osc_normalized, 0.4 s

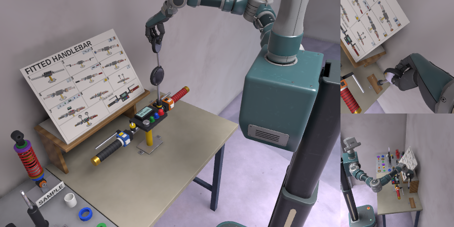R 609 -310 404, 2 -7 -100, 96 27 0, 10, tips 16 34 124, 21 60 126, 4 58 125, -13 55 122, -28 55 109. Base. Camera -6 695 924, 38 -69 -62, -89 -46 -3

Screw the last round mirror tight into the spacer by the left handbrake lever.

[-0.129, 0.679, 0.133, 0.026, 0.028, 0.166, 1.00, -0.008, 0.004, 0.002, 0.000, 0.000, 0.000, 0.000, 0.000, 0.000, 0.003, -0.008, -0.003, 0.000, 0.000, 0.000, 0.000, 0.000, 0.000]
